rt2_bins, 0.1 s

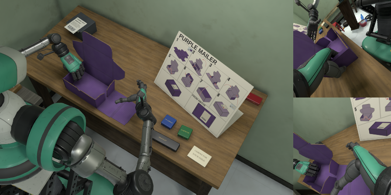R 461 -181 901, 10 93 -34, 96 -19 -21, 96, tips 15 -36 106, 21 130 107, 4 130 108, -13 130 105, -30 123 86. L 474 120 823, 0 0 -100, 32 95 0, 3, tips 16 -40 122, 23 -58 124, 6 -57 123, -12 -55 121, -27 -58 109. Base. Camera -241 -602 2103, 50 22 -84, 41 -91 0

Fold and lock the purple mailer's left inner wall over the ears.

0 127 132 127 131 127 126 0 128 130 130 128 127 129 128 127 129 128 127 129 128 128 128 128 128 128 128 128 128 255 128 128 128 128 128 128 128 128 128 128 128 128 128 128 128 128 128 128
